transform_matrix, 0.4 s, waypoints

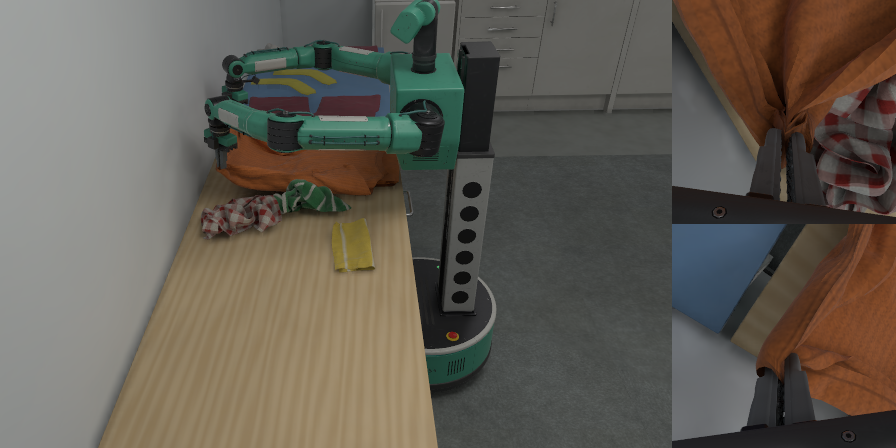R 743 -320 937, 9 1 -100, -71 70 -5, 3. L 731 47 932, 10 0 -100, -82 57 -8, 6. Base. Camera 271 1819 1896, 4 -82 -57, -100 -2 -3
right matrix: -0.700 -0.708 0.088 0.743 -0.710 0.704 0.013 -0.320 -0.071 -0.053 -0.996 0.937; gripper: 0.003
left matrix: -0.564 -0.820 0.095 0.731 -0.824 0.567 0.004 0.047 -0.057 -0.076 -0.995 0.932; gripper: 0.006
base: 0.000 0.000 0.000

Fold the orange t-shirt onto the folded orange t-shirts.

right matrix: -0.559 -0.824 0.088 0.738 -0.827 0.562 0.011 -0.340 -0.058 -0.067 -0.996 0.952; gripper: 0.002
left matrix: -0.468 -0.878 0.095 0.726 -0.882 0.470 0.000 0.052 -0.045 -0.084 -0.995 0.952; gripper: 0.007
